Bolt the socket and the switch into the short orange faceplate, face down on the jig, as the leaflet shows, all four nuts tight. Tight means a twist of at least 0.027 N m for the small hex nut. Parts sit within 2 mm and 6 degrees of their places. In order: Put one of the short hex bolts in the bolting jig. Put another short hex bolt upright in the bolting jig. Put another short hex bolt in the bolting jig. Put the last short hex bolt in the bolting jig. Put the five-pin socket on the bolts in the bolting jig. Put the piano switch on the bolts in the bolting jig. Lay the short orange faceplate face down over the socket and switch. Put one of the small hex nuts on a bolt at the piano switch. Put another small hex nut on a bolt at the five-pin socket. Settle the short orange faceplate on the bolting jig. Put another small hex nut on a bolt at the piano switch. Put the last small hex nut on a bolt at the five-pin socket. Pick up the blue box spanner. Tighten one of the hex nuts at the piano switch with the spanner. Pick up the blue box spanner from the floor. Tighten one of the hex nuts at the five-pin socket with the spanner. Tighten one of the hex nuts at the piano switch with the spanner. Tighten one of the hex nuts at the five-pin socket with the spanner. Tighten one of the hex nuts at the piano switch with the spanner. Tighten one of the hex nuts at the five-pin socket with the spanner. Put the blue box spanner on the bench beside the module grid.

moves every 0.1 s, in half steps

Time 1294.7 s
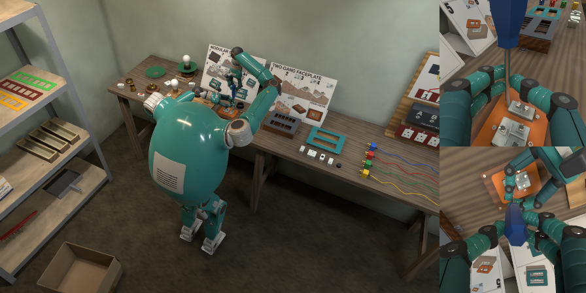C548 R522787630497600501433497574014t500485645i512518646m488515646e565742570 L519817631593534489488500401001t500505644i512489647m488485647e401822607

R500502500501510499500 Lm500507498
R500502500500542500500
R500502500499564501500e499492499
R500504500499544499500
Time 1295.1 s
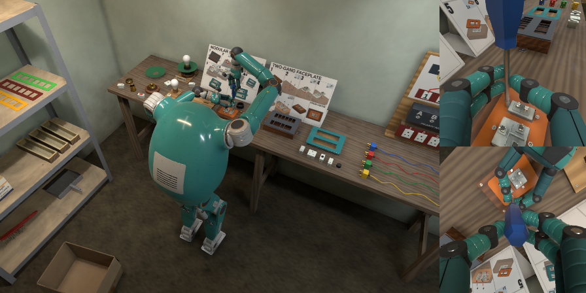C548 R522786630498600501459498591014t500485645i512518646m488515646e565741570 L519817631593534489488500401000t500504643i512489647m488484648e401822607

R503502500499516499500 Lm500508497
hold
hold
R500502500500538500500 Lt500500501
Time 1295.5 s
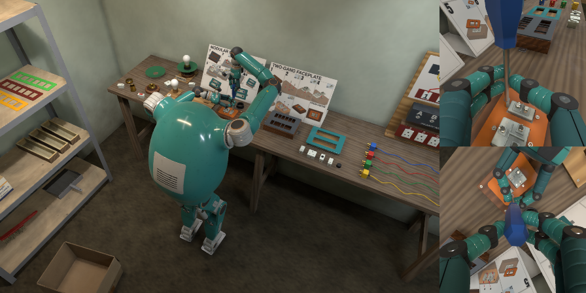C548 R522787630498600501465498594014t500485645i512518646m488515646e565741570 L519817631593534489488500401000t500504643i512489647m488484648e401822607

R499502499500570500500
R500502500500552500500
R503502500500520500500 Lt500499499m500507497
hold
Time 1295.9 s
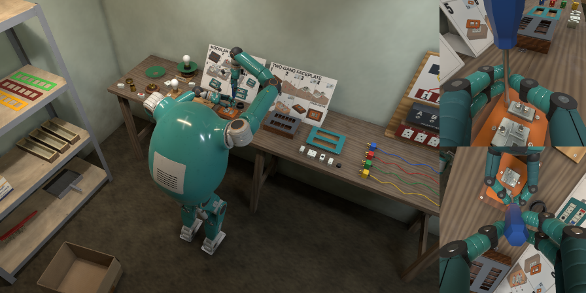C548 R521787630498600501495498600014t500485645i512518646m488515646e565741569 L519817631593534489488500401000t500504644i512489647m488484648e401822607

hold
R500504500500538500500
R500504500500570500500e500492500
R500502500500552500500
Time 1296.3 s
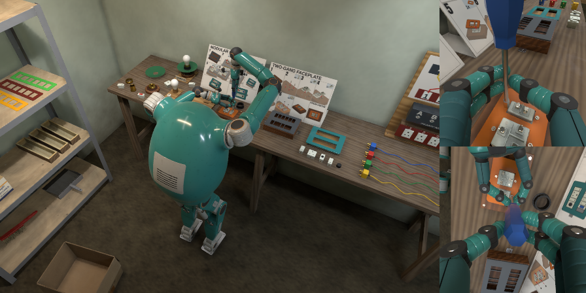C548 R521787630499600502521498598014t500485645i512517646m488515646e565740569 L519817631593534489488500401000t500504643i512489647m488484648e401822607

R501502499499520501500
hold
hold
hold
R500502500499538499500
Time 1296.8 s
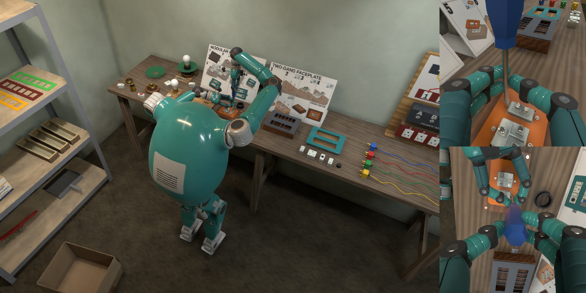C548 R521787630498600501530499596014t500485645i512517646m488515646e566740569 L519817631593534489488500401000t500504643i512489647m488484648e401822607

R500502500499570499500
R500502500500552500500
R501504501500520500500
hold
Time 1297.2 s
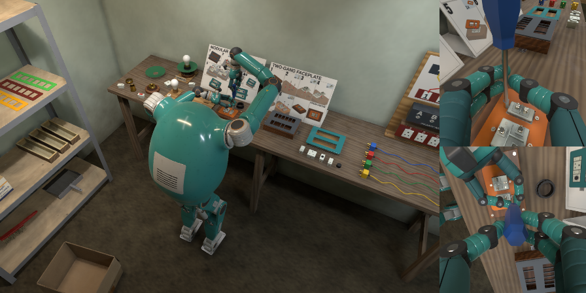C548 R521787630498600502560500580014t500485645i512517646m488514646e565739569 L519817630593534489488500401000t500504643i512489647m488484648e401822607

hold
R500502500499540499500
R500502500499572499500e499492499
R500504500500552500500
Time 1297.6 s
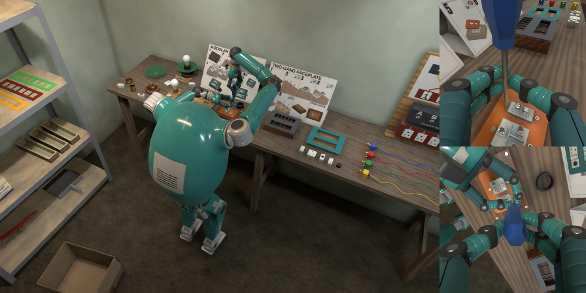C548 R521787630499600501579500561014t500485646i512517646m488514646e565738570 L519817630593534489488500401000t500504643i512489647m488484648e401822607

Li500505498
R503502500500504500500
hold
hold
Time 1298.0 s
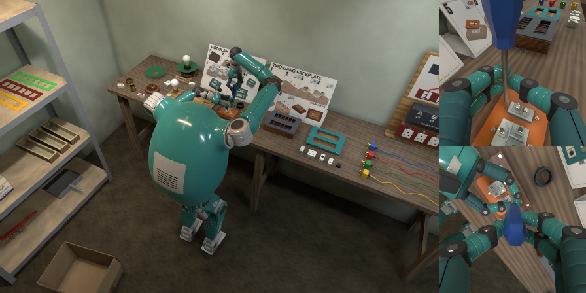C548 R521786630499600502584500554014t500485646i512517646m488514646e565738569 L519817630593534489488500401000t500504643i512489647m488483648e401822607

hold
hold
R500504500499538499500
R500504500497570500500
R500502500499552501500
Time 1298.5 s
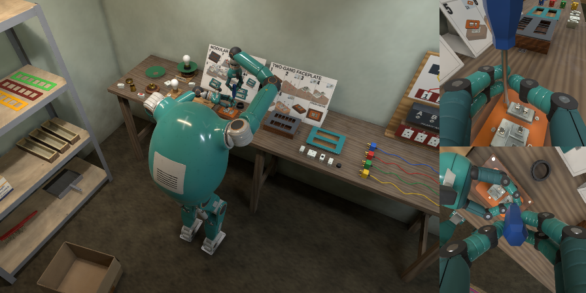C548 R521787630499600501592500538014t500485646i512517646m488514646e564738570 L519817630593534489488500401000t500504643i512489647m488483648e401822607

R503502500500520500500
hold
hold
hold
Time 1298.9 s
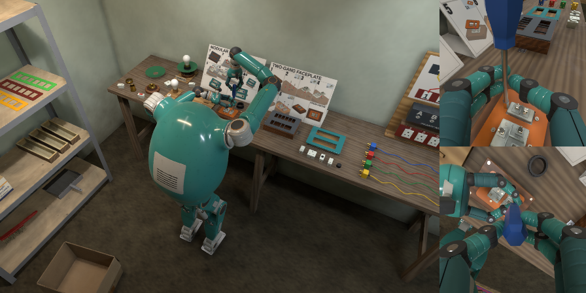C548 R521787630499600501597501523014t500485646i512517646m488514646e564738570 L519817630593534489488500401000t500504643i512489647m488483648e401822607

hold
hold
hold
R501504501499540499500e499492499
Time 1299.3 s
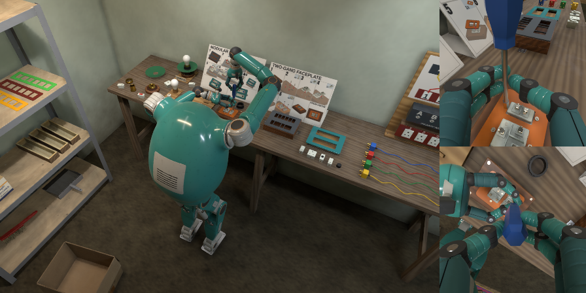C548 R521787630499600501597501523014t500485646i512517646m488514646e564738570 L519817630593534489488500401000t500504643i512489647m488483648e401822607

R501504501497572500500
R501502501500554500500
R503502500500522500500t500512495i500489496
hold
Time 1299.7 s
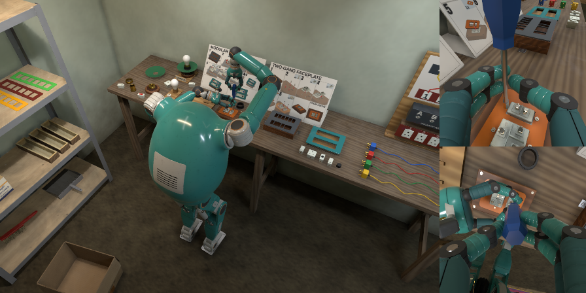C548 R521787631499600501599501490015t500484646i512516646m488514646e564737570 L519817630593534489488500401000t500504643i512489647m488483648e401822607

hold
R501502501499518499500
R501502501499532499500
R501502501500524500500
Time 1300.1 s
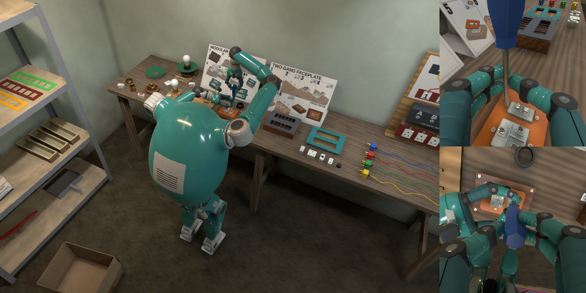C548 R521787631499600500598501478015t500484646i512515645m488516646e564736570 L519817630593534489488500401000t500504643i512489647m488483647e401822607

R501502499500510500500t500513495m500494498
R501502499
hold
hold
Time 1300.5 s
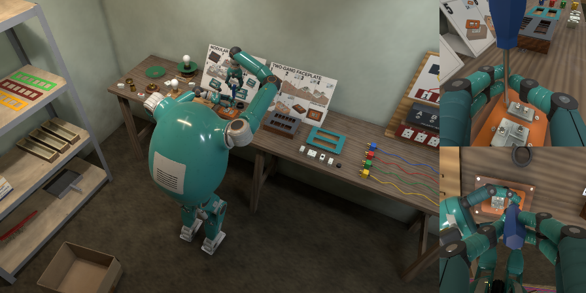C548 R521787631499600500596501474014t500484646i512514645m488516646e564736570 L519817631593534489488500401000t500504643i512489647m488484647e401822607

hold
Rt500514494i500493497m500493498
hold
hold
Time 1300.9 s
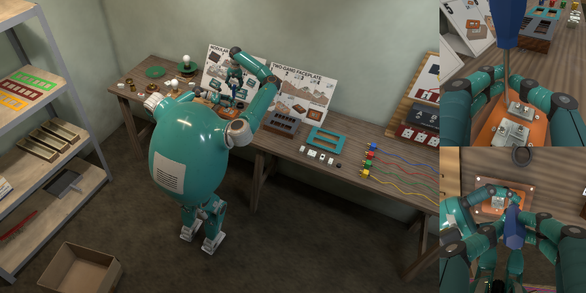C548 R521787631499600500596501474014t500484646i512514645m488516646e564736570 L519817631593534489488500401000t500504643i512489647m488484647e401822607

hold
hold
hold
hold
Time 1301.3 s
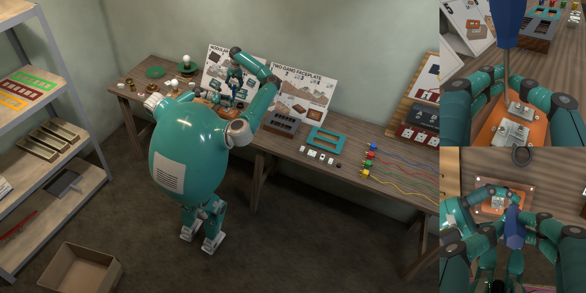C548 R521787631499600500596501474014t500484645i512514645m488516646e564736570 L519817631593534489488500401000t500504643i512489647m488484647e401822607

hold
hold
hold
hold
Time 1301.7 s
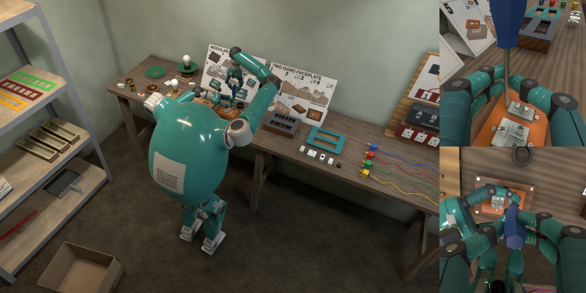C548 R521787631499600500596501474014t500484645i512514645m488516646e564736570 L519817631593534489488500401000t500504643i512489647m488484647e401822607

hold
hold
hold
hold
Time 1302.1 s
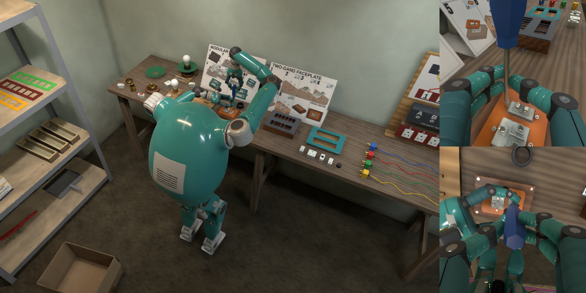C548 R521787631499600500596501474014t500484645i512515645m488516646e564736570 L519817631593534489488500401000t500504643i512489647m488484647e401822607

Lm500507498
hold
hold
R501502501500516500500
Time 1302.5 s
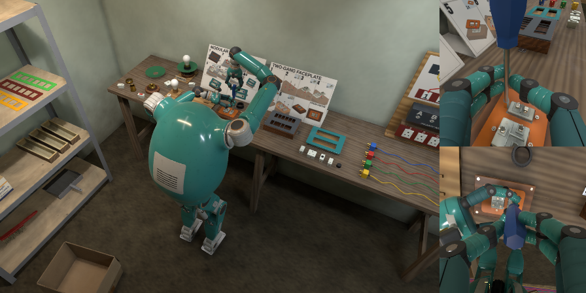C548 R521787631499600500596501474014t500484645i512515645m488516646e564736570 L519817631593534489488500401000t500504643i512489647m488484647e401822607

R501502501500528500500i500493498m500492497
R500502500500520500500
R500502500500508500500
hold
